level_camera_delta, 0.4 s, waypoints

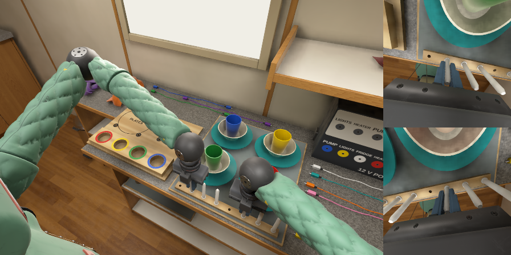R 155 699 334, 0 100 0, 87 0 -49, 11. L -20 698 430, 0 100 0, 87 0 -49, 11. Base. Camera 765, -2 69 72, 100 3 0

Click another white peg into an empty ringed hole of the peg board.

R499487500500500500489 L500489501500500500489 B500500500
